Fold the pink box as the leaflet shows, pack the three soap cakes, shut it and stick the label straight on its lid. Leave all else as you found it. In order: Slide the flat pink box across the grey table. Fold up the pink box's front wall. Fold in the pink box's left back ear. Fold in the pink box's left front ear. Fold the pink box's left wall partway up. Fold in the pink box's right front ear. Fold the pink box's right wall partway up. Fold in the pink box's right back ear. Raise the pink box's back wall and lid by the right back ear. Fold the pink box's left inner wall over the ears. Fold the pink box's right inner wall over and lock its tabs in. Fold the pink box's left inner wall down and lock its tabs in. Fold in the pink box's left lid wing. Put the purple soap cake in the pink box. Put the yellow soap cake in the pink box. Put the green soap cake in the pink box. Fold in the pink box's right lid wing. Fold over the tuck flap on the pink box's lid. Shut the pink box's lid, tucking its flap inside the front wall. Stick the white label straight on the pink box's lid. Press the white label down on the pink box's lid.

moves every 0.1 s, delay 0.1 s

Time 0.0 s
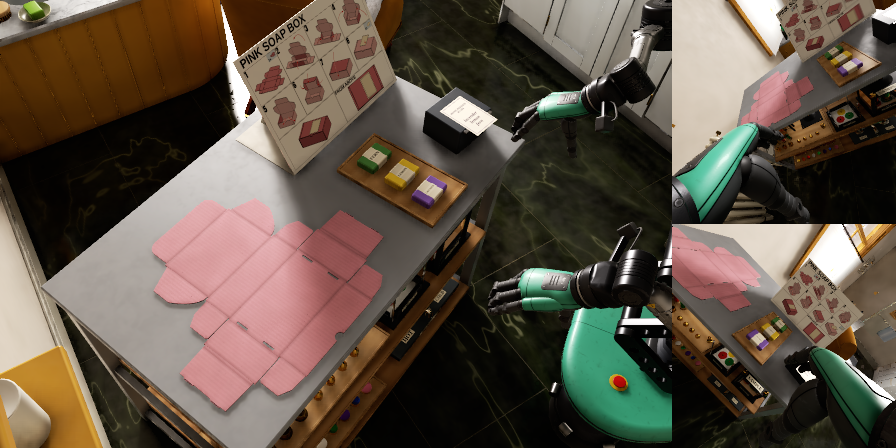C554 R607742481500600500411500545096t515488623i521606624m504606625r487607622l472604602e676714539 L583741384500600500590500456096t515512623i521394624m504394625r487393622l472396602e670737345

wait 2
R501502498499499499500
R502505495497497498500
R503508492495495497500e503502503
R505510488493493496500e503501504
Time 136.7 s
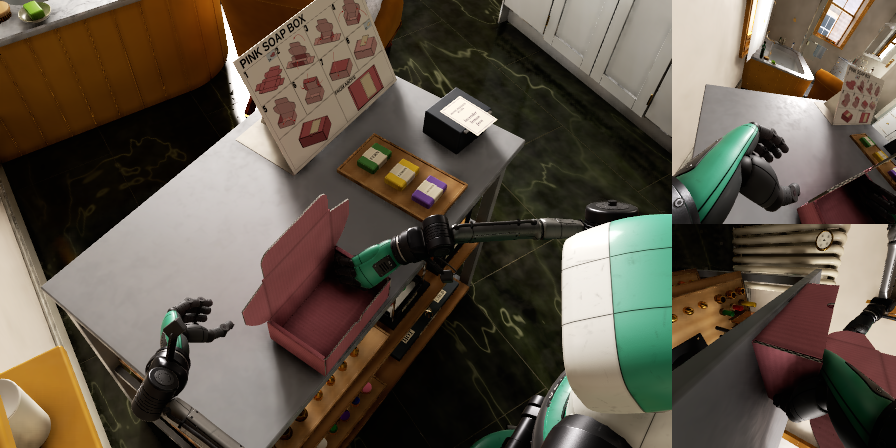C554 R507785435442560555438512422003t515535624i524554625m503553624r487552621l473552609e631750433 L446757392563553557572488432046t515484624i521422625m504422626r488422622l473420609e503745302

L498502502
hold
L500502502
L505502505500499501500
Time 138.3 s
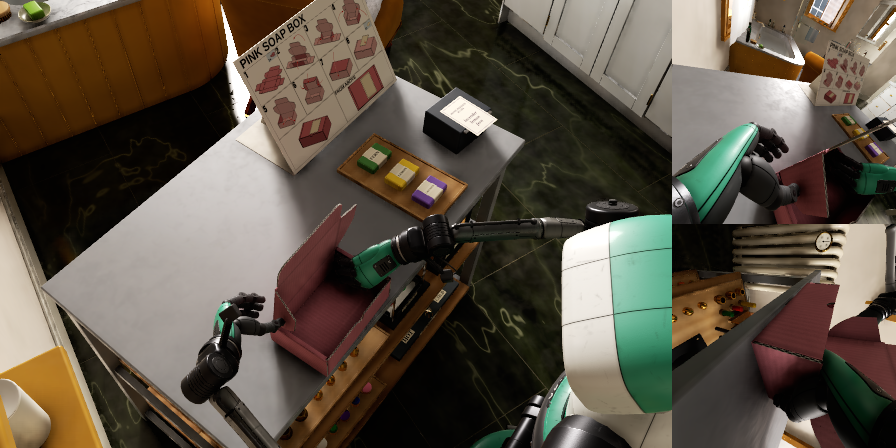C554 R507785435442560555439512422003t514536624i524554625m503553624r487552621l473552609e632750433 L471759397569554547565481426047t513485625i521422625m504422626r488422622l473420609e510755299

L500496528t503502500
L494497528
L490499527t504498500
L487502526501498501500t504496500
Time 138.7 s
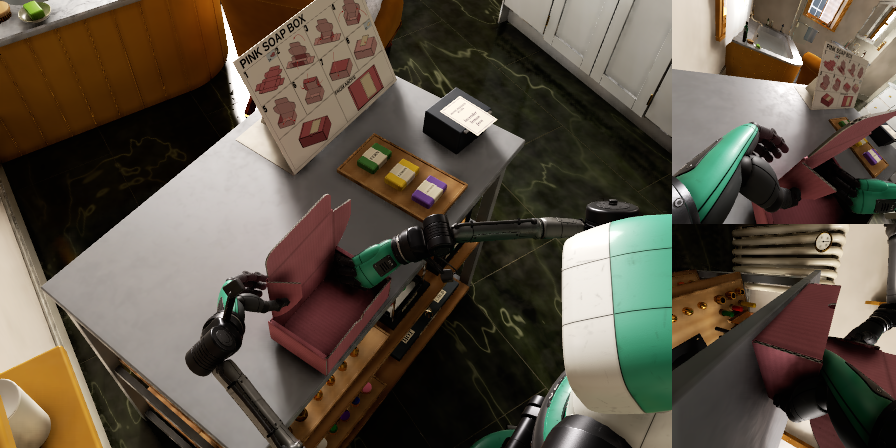C554 R507785435442560555439512422003t514535624i524554625m503553624r487552621l473552609e632750433 L470758407570554547564481426052t514489625i521422625m504422626r488422622l473420609e509750308

L485504523501497502500t504495500
L486504517501497502500t503493500
L491503510t503492500
L497503503t502491500
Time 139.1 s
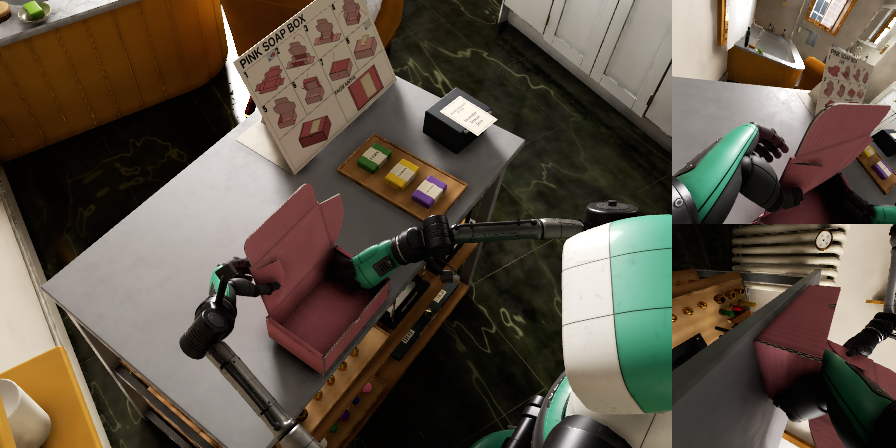C554 R507785435442560556438512422003t515535624i524554625m503553624r487552621l473552609e631750433 L465759413568555549567483427052t516489625i521422625m504422626r488422622l473420609e507745314

L503501496t501490499
L509499481499501499500
L510495466498502498500t500492499
L498492457
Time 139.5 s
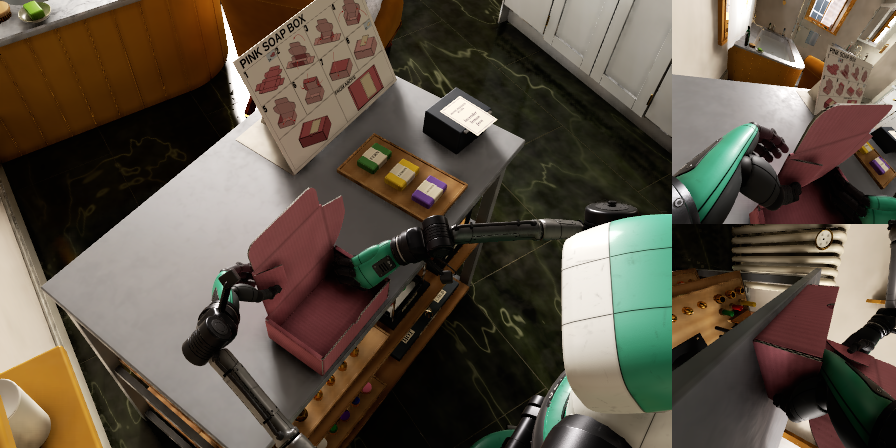C554 R507785435442560556438512423003t515535624i524554625m503553624r487552621l473552609e631750432 L469757406569555548566482427044t517481624i521422625m504422626r488422622l473420609e509750307

L485491454
L485489456500499503500t499503500
L492487460500497507500t498505501
L502486464499495512500
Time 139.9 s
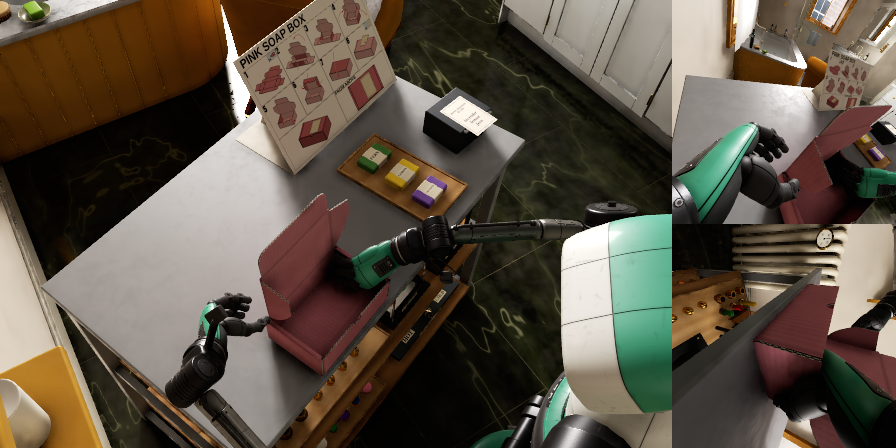C554 R507785435443560556438513423003t515535624i524554625m503553624r487552621l473552609e631750432 L464752387565558550568485428044t516481624i521422625m504422626r488422622l473420609e508753294

L509485468499493515500
L512485470499492516500
L513486472499492516500
L511488476499494514500
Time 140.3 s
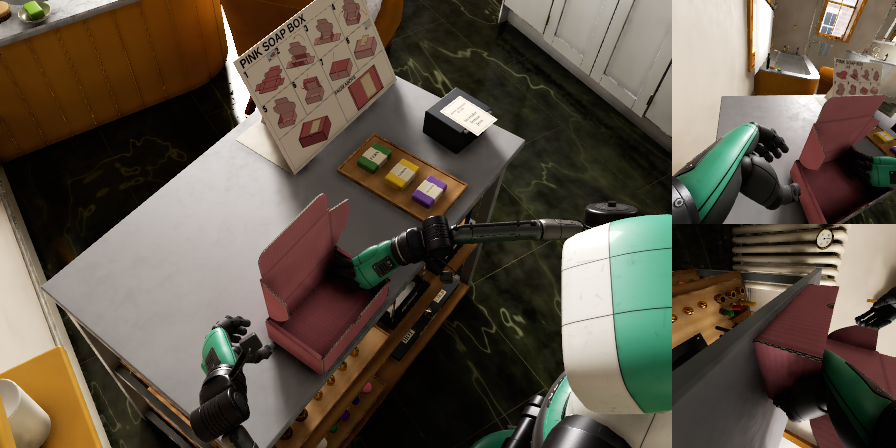C554 R507785435443560556438513423003t515535624i524554625m503553624r487552621l473552609e631750432 L468746373542572555578502437046t515484625i521422625m504422626r488422622l473420609e513758277

L509490482499496510500
L504495491499498505500
L501499498500499502500
hold
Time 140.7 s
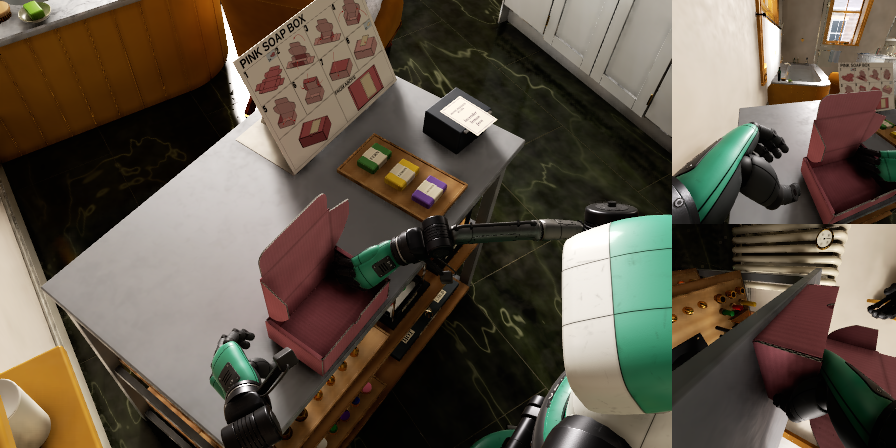C554 R507785435443560556438513423003t515535624i524554625m503553624r487552621l473552609e631750432 L470743367532576556580510441047t515484625i521422625m504422626r488422622l473420609e516758271

L499501502
hold
hold
R501506501t502521492i497491496m501496498r500498499
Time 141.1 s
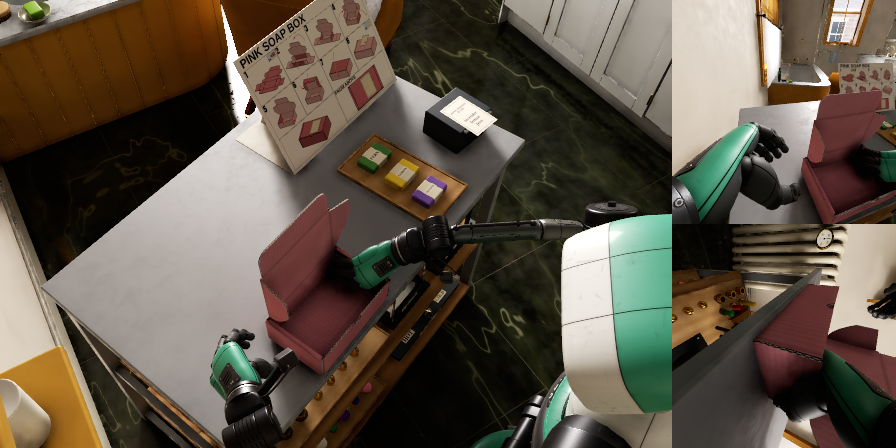C554 R507785435443560556438513423003t515535624i524554625m503553624r487552621l473552609e631750432 L470743367532576556580510441047t515484625i521422625m504422626r488422622l473420609e516759271

R502510500t500501500i500499500m500499500r500499500
R502510500499499499500t500499500i500501500m500501500r500501500l500501500
R502508499t500499500i501502500m500502500r500502500l500502500
R503503499500500499500t501499500i501502500m500503500r500503500l500503500
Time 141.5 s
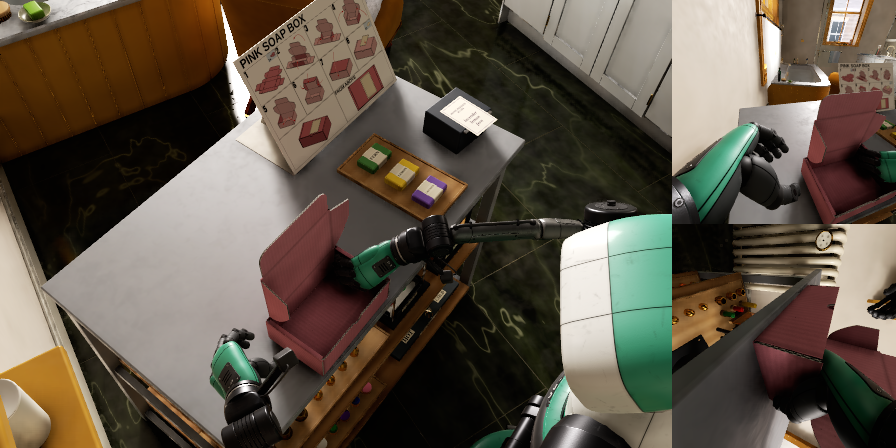C554 R507785434443562555438513422008t513532625i524556625m504555625r487553621l473553609e631750433 L470743368532576556580510441046t515484625i521422625m504422626r488422622l473420609e516759271

R504496498t501498500i501502500m500503500r500503500l500504500
R507479495500500501500t501493499i500509500m500509500r501508500l500509500
R510462492500501501500t501487499i499514500m500514501r501513500l499514500
R514458494497506501500t501485499i497518500m500514500r500517500l499520500
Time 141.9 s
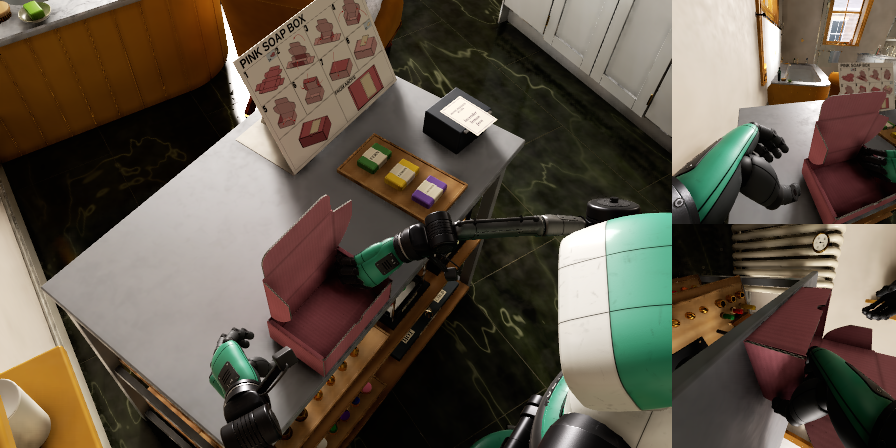C554 R510780433444562555438513423017t515529624i525561625m504561624r488558621l472559609e632749434 L470744368532576556580510441046t515484625i521422625m504422626r488422622l473420609e516759271

R516464500494512500500t500484500i498518500m500516500r500518500l500518501
R517477509490519500500t500484500i498518500m500517500r500520500l498522500
R518488517486526500500m500515501r500516500l501514499
R518495521485529501500t500494500
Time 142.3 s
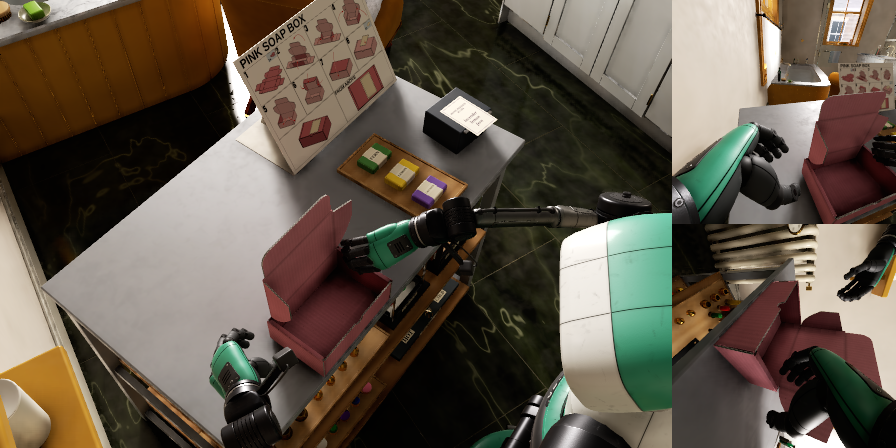C554 R518766436459570559419502441062t515508624i522586625m504584625r488584622l470588610e637747434 L470744368532576556580510441046t515484625i521422625m504422626r488422622l473420609e516758271

R518496522485530501500i499502500l502502499
R518496522484530500500
R519496523484530500500
R521498528485530500500
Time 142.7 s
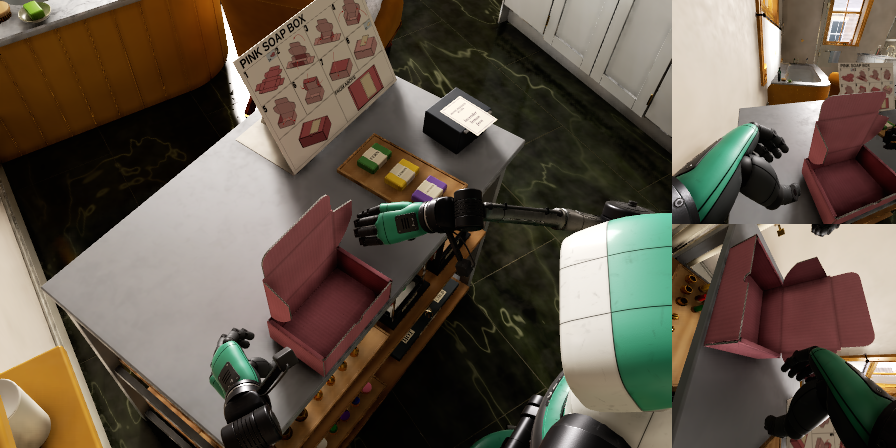C554 R527765445484583553402492482067t515506624i521588625m504587626r488588622l473587610e638750432 L470744368532576556580510441046t515484625i521422625m504422626r488422622l473420609e516758271

R524501536485529500500
R528504546485528501500
R531506553486527500500
R533507557486526500500
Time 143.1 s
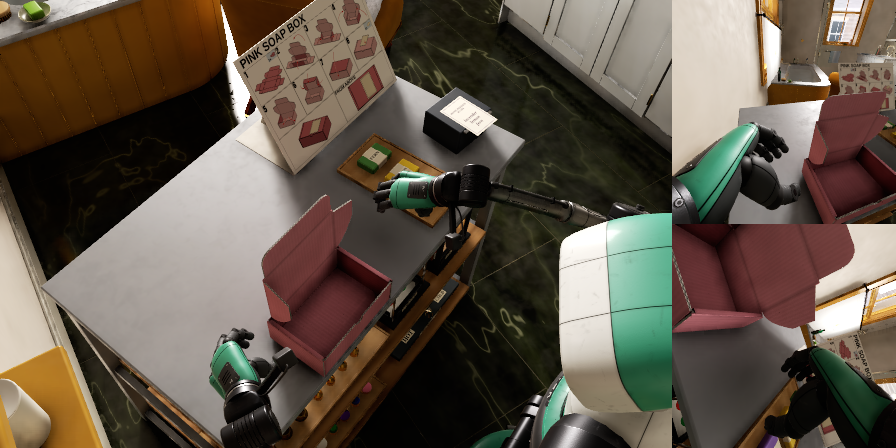C554 R540767463502593536404492526067t515506624i521588625m504587626r488588622l473587610e641750431 L470744368532576556580510441046t515484625i521422625m504422626r488422622l473420609e516758271

R533508557487526500500
R529511550489523500500
R523514539491518500500
R513514523495510500500
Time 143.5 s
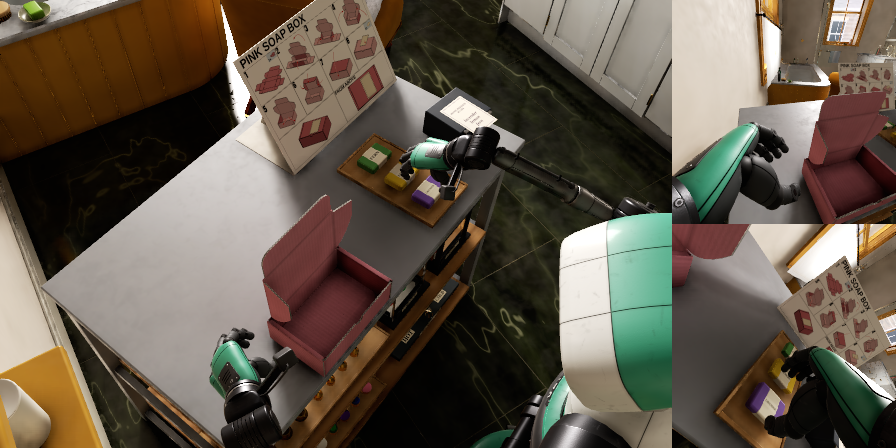C554 R553771484510598517418499557067t515506624i521588625m504587626r488588622l473587610e643749432 L470744368532576556580510441046t515484625i521422625m504422626r488422622l473420609e516759271

R505512509498504500500
R501507502
R500503500
hold
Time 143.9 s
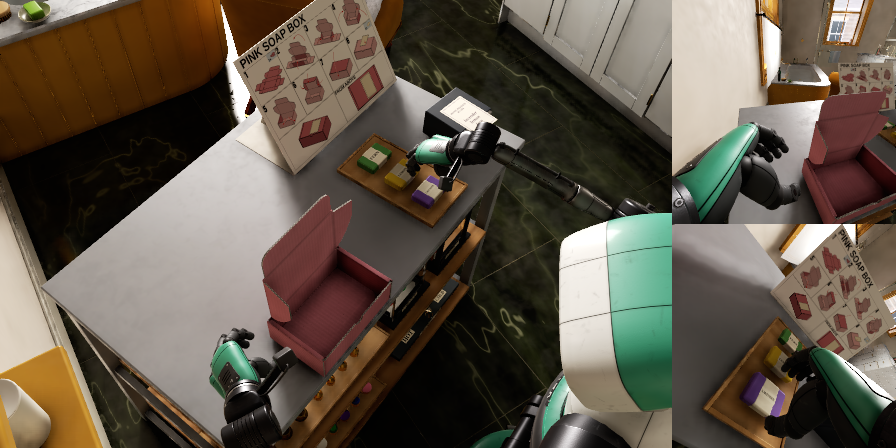C554 R554775486511598514420500560067t515506624i521588625m504587626r488588622l473587610e643749432 L470744368532576556580510441046t515484625i521422625m504422626r488422622l473420609e516759271

hold
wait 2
R501499499
R501497498
hold
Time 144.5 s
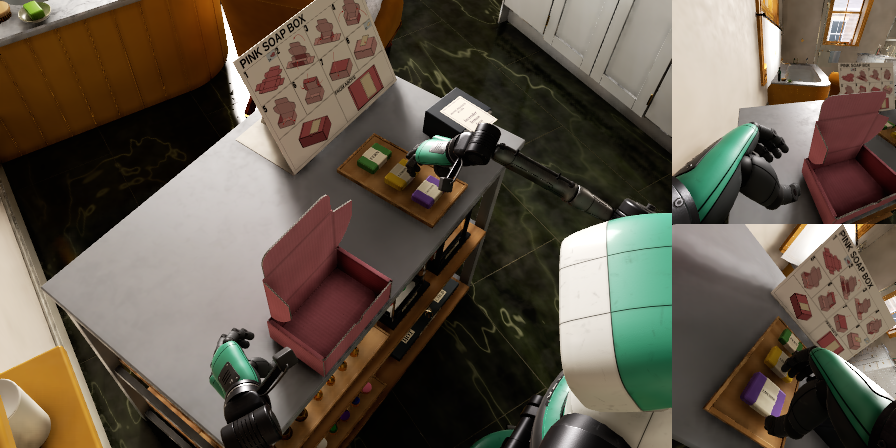C554 R554775486511598514420500560067t515506624i521588625m504587626r488588622l473587610e643749432 L470744368532576556580510441046t515484625i521422625m504422626r488422622l473420609e516759271

hold
hold
R499499503501500499500
R498498506
R497498508501501499500
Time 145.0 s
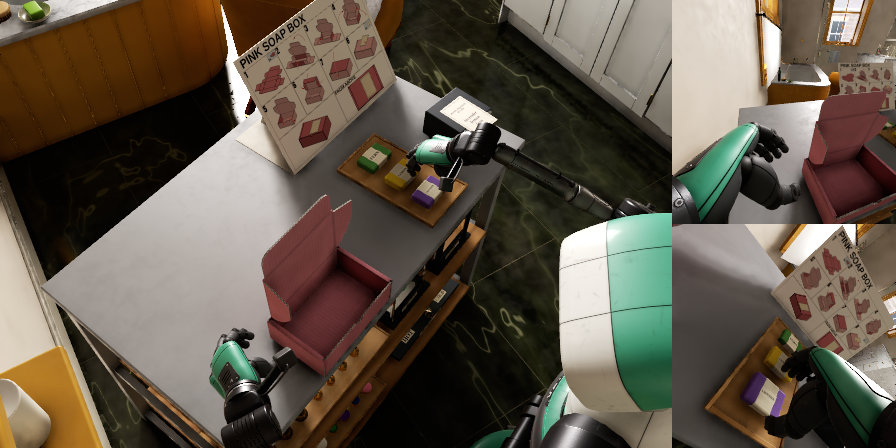C554 R554774487512598515420500560067t515506624i521588625m504587626r488588622l473587610e642749432 L470744368532576556580510441046t515484625i521422625m504422626r488422622l473420609e516759271

R497498508502501499500
hold
hold
hold
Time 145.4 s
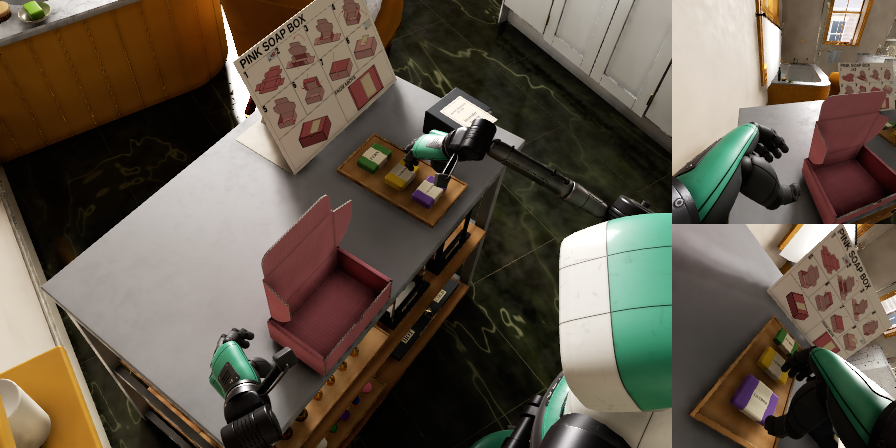C554 R553774489513598517421500561067t515506624i521588625m504587626r488588622l473587610e640749433 L470744368532576556580510441046t515484625i521422625m504422626r488422622l473420609e516759271

R500506501
R500514502
R500519501
R500519500
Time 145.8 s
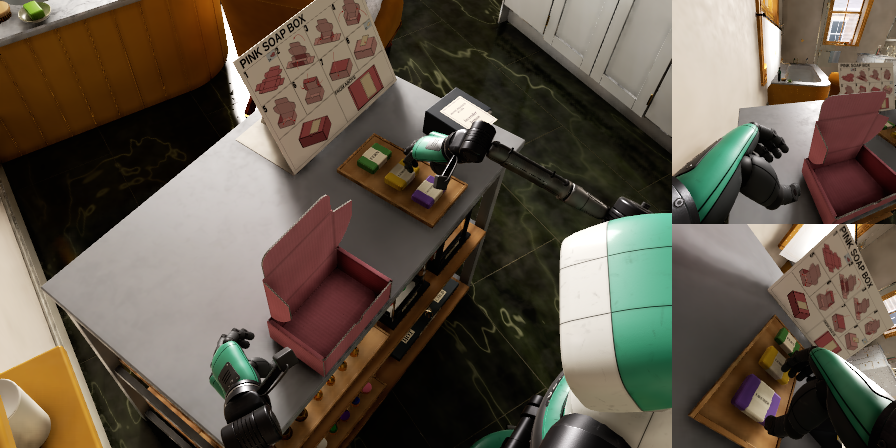C554 R553776490513598517421500561067t515506624i521588625m504587626r488588622l473587610e640749432 L470744368532576556580510441046t515484625i521422625m504422626r488422622l473420609e516759271

R500516500
R501513500
R502513500
R501513500
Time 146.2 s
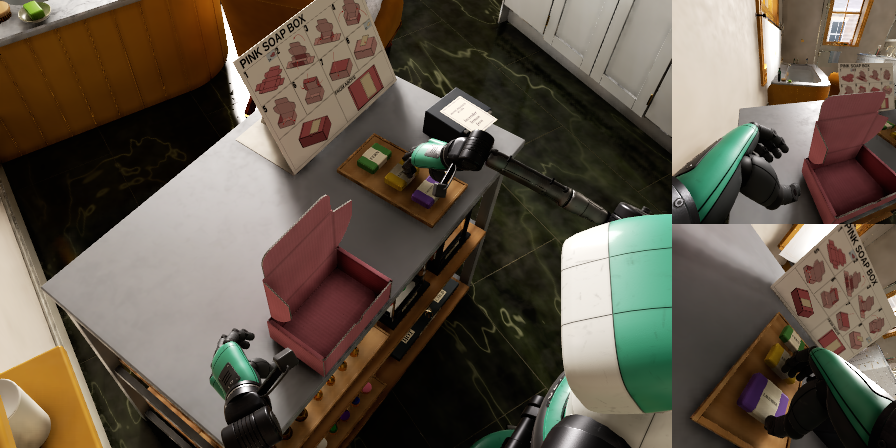C554 R553781490511598518420498561067t515506624i520587625m504587626r488588622l473587610e641751431 L470743367532576556580510441046t515484625i521422625m504422626r488422622l473420609e516758271

hold
Ri502501501
Rt501505501i502497501m500497500r500497500l499501500
Rt501507501i502494501m500495500r500495500l499498500
Ri501495500r500495500
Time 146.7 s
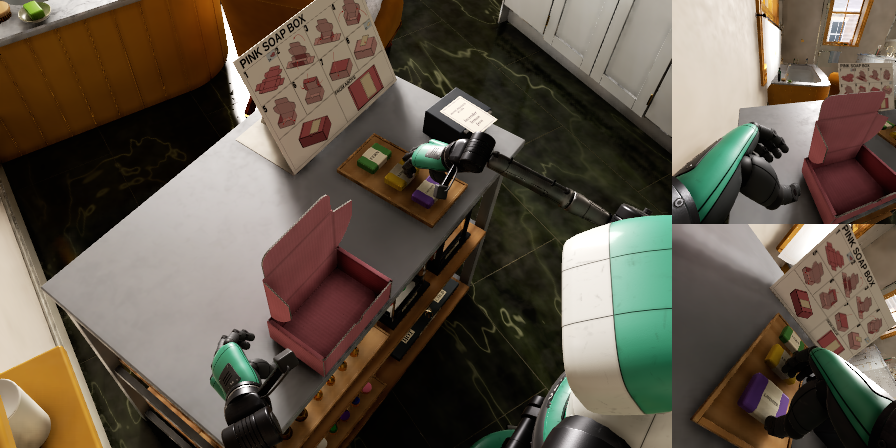C554 R552781490510598519420496560065t515507624i520587625m504586626r488587622l473588610e642751430 L470744367532576556580510441046t515484625i521422625m504422626r488422622l473420609e516759271

Rt500504500m500495500r500495500
Rt500503499i501495500m500495499r500495500l500497499
Ri501494501m500494500r500495500
Rt501504500m500495500r500495500l500497500
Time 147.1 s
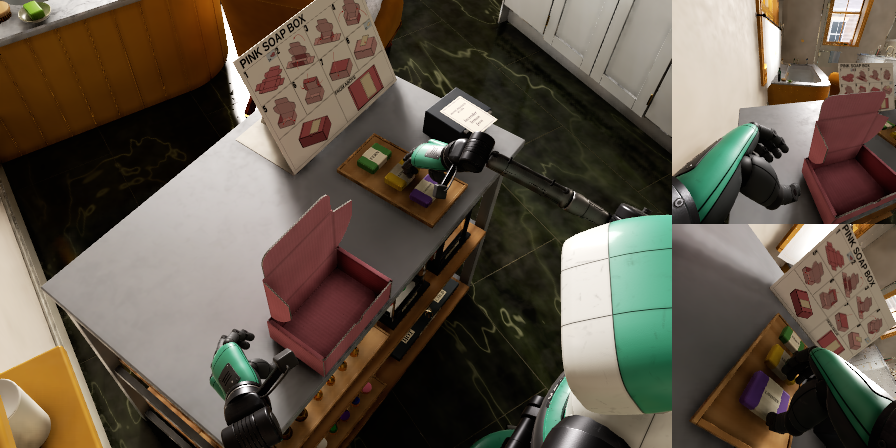C554 R552781490510598519420496560057t514511624i520586625m504579625r488580622l472583609e641751430 L470744367532576556580510441046t515484625i521422625m504422626r488422622l473420609e516759271

Rt501505500m500495500r500495500l500495500
Rm500495499r500495500l500495500
Rt500505500m500495500r500495500
Rt500504500i502495500m500495500r500495500l500495500
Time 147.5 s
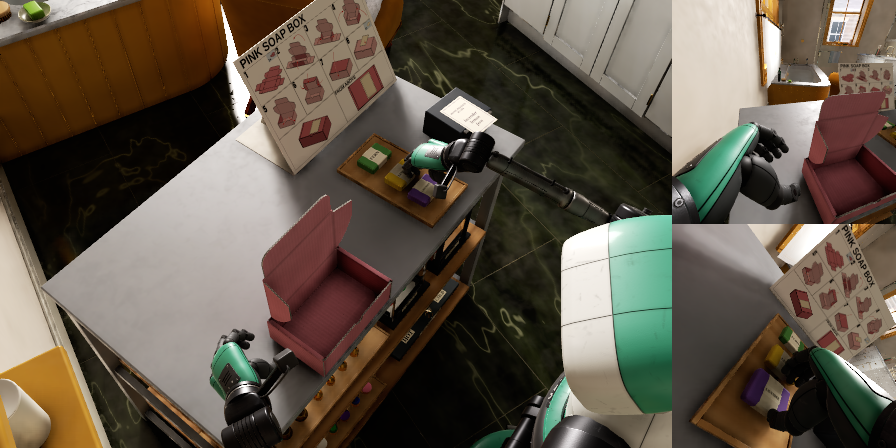C554 R552781490510598519420496560049t515515624i519585625m504573625r488574622l472578609e641751430 L470744367532576556580510441046t515484625i521422625m504422626r488422622l473420609e516759271

Rt500504500i502500500m500496500r500495500l500495500
Rt500504500m500495500r500495500l500495500
Rt500504500m500495500r500495500l500495500
Rt500504500m500495500r500495500l500495500
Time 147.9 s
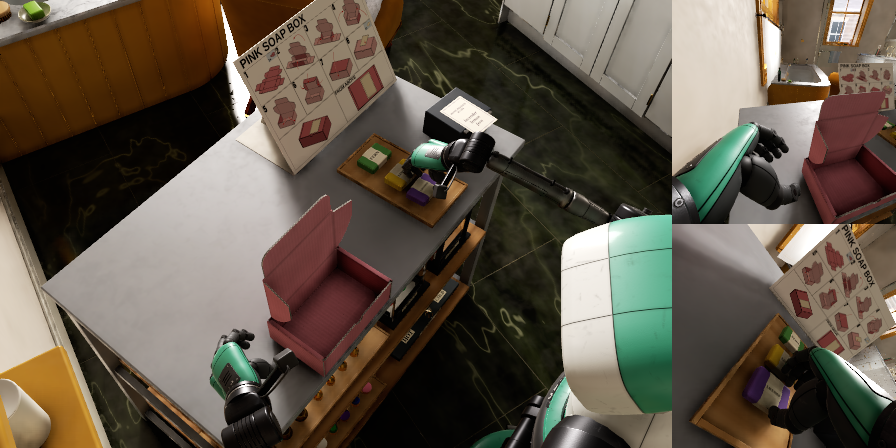C554 R552781490510598519420496561043t515519624i520586625m504568625r488568622l472572609e642751430 L470744367532576556580510441046t515484625i521422625m504422626r488422622l473420609e516759271

Rt500504500m500495500r500495500l500495500
Rt501504500m500495500r500495500l500495500
Rt501504500m500495500r500495500l500495500
R502512500t501504500m500495500r500495500l500495500
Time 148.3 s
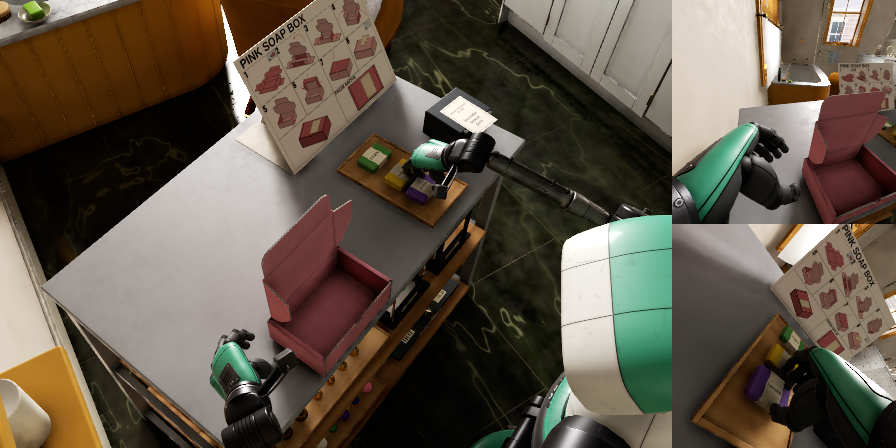C554 R552781490510598519420496561037t514522624i520587625m504562625r488563622l472567609e642751430 L470743367532576556580510441046t515484625i521422625m504422626r488422622l473420609e516759271

Rt500504500m500495500r500495500l501495500
Rt500505500m500495500r500495500l501495500
Rt500505500m500495500r500495500l500495500
Rt500505500m500495500r500495500l500495500
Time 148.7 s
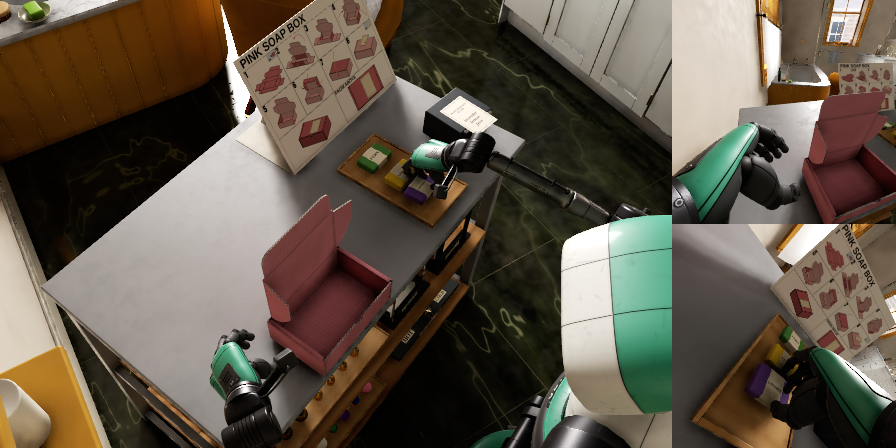C554 R552781490510598519420496560030t515526624i520587625m504556625r488557622l473561609e642751430 L470743367532576556580510441046t515484625i521422625m504422626r488422622l473420609e516759271

Rt500505500m500496500r500496500l500495500
Rt500505500l500495500
Rt500505500
Rt501505500
